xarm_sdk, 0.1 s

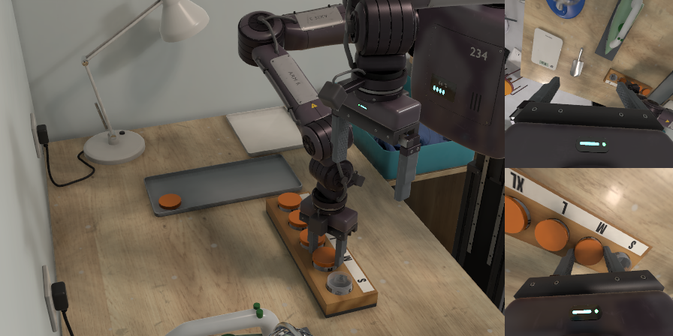R 383 -80 866, 0 0 -100, -23 97 0, 54. L 558 180 1269, 0 0 -100, 0 -100 0, 110. Base. Camera 1148 722 1774, -49 -68 -53, -81 59 -1
right.set_servo_cartesian([382.7, -80.5, 865.8, -179.8, -0.3, -166.7])
right.set_gripper_position(421)
left.set_servo_cartesian([558.2, 179.9, 1269.0, 180.0, -0.2, 0.0])
left.set_gripper_position(850)
base.move(0.0, 0.0, 0.0)

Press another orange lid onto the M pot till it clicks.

right.set_servo_cartesian([382.2, -80.2, 864.0, -179.8, -0.3, -166.7])
right.set_gripper_position(354)
left.set_servo_cartesian([557.8, 179.8, 1269.1, 180.0, -0.1, 0.0])
